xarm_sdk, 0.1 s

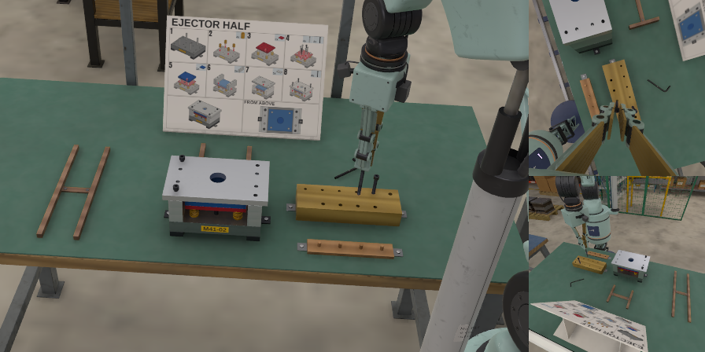R 604 128 179, 1 0 -100, 83 -56 1, 10. Base. Camera -533 551 1069, 77 -14 -63, -14 -99 5
arm.set_servo_cartesian([604.5, 128.5, 179.3, 179.6, -0.3, 56.2])
arm.set_gripper_position(51)
base.move(0.0, 0.0, 0.0)

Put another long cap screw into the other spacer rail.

arm.set_servo_cartesian([600.2, 153.7, 220.7, 180.2, -0.1, 65.9])
arm.set_gripper_position(0)
base.move(0.0, 0.2, 0.0)
